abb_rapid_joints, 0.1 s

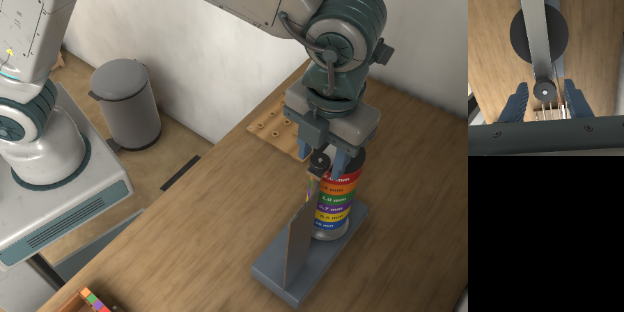R joints 41 27 -22 80 10 75 -74, 364 -455 315, -1 0 -100, 17 -98 0, 46. Torso joints 523. Base. Camera 58 -698 822, 33 51 -79, 80 -60 -5
MoveAbsJ [41.5,27.4,-21.7,79.8,9.9,75.0,-73.7], vmax, fine, tool0;
g_MoveTo 46.4;
Set_torso [522.8];
Set_base [0.0,0.0,0.0];

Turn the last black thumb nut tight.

MoveAbsJ [44.5,26.8,-17.1,79.9,7.5,74.6,-93.9], vmax, fine, tool0;
